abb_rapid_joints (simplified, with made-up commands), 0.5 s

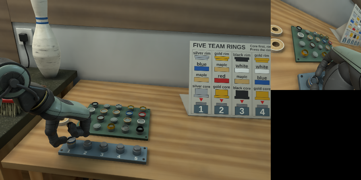R joints 44 -15 135 -4 -84 5, 352 -252 34, 0 0 -100, 64 -77 0, 11, tips 22 34 129, 24 76 132, 8 53 80, -13 50 71. Torso joints 661. Camera -110 -392 414, 90 -7 -42, -6 -100 4
MoveAbsJ [43.5,-14.6,135.4,-4.1,-84.0,5.4], v10, fine, tool0;
g_MoveTo 11.1;
Set_thumb [21.9,34.2,128.7];
Set_index [23.8,75.6,131.7];
Set_middle [7.9,53.3,80.3];
Set_ring [-13.4,49.6,71.2];
Set_torso [661.0];

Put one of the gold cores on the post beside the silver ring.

g_MoveTo 20.0;
Set_thumb [22.0,28.8,129.2];
Set_index [22.7,83.8,130.7];
Set_middle [7.9,52.6,88.4];
Set_ring [-13.4,48.5,77.7];
